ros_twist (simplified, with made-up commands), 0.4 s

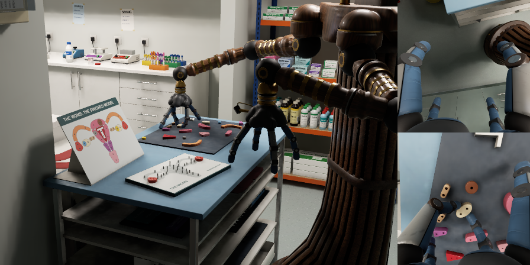R 594 -736 27, 0 0 -100, -51 86 0, 26, tips 0 -24 179, 138 0 164, 0 22 179, -134 0 167. L 479 430 234, 0 0 -100, -2 -100 0, 195, tips 0 110 179, 110 0 179, 0 -110 179, -110 0 179. Base. Camera 964 1904 774, -17 -94 -29, -98 17 1

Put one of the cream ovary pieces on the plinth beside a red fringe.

right_twist: {linear: {x: 0.001, y: 0.027, z: 0.074}, angular: {x: 0.00, y: 0.00, z: 0.01}}
right_gripper: {position: 0.012}
right_thumb: {thumb_x: 0.000, thumb_y: -0.003, thumb_z: 0.002}
right_index: {index_x: -0.004, index_y: 0.000, index_z: 0.002}
right_middle: {middle_x: 0.000, middle_y: 0.002, middle_z: 0.001}
right_ring: {ring_x: -0.012, ring_y: 0.000, ring_z: -0.008}
left_twist: {linear: {x: 0.000, y: -0.001, z: 0.000}, angular: {x: 0.00, y: 0.00, z: 0.00}}
left_gripper: {position: 0.195}
left_thumb: {thumb_x: 0.000, thumb_y: 0.000, thumb_z: 0.000}
left_index: {index_x: 0.000, index_y: 0.000, index_z: 0.000}
left_middle: {middle_x: 0.000, middle_y: 0.000, middle_z: 0.000}
left_ring: {ring_x: 0.000, ring_y: 0.000, ring_z: 0.000}
cmd_vel: {linear: {x: 0.000, y: 0.000}, angular: {z: 0.000}}
